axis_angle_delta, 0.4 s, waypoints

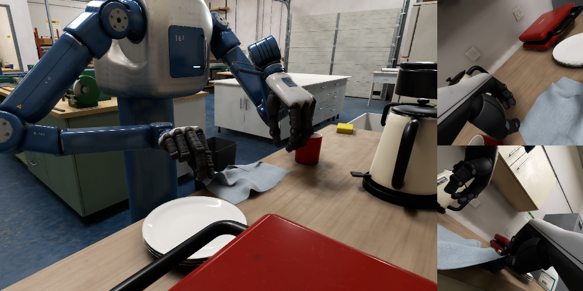R 542 -295 47, 77 -29 -56, 54 -15 83, 0, tips 21 58 177, 36 72 179, 8 70 176, -14 61 79, -31 60 72. L 648 -72 104, 3 -1 -100, -96 27 -3, 35, tips 21 -38 177, 34 -95 178, 9 -95 178, -14 -57 94, -30 -55 84. Camera 989 -747 344, -62 71 -32, 75 66 0

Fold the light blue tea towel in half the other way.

right position: 0.1 0.0 0.0; thumb: 0.4 3.5 -1.5; index: -0.7 -1.7 -0.7; middle: -0.1 -1.1 -0.6; ring: 0.0 0.0 0.0; little: 0.1 0.0 0.0
left position: -1.9 -5.4 -2.7; rotation: 0.42 0.91 -0.05 0.8; gripper: 3.6; thumb: 0.0 0.0 0.0; index: -0.1 -0.1 0.0; middle: 0.0 0.0 0.0; ring: 0.0 0.0 0.0; little: 0.0 0.0 0.0
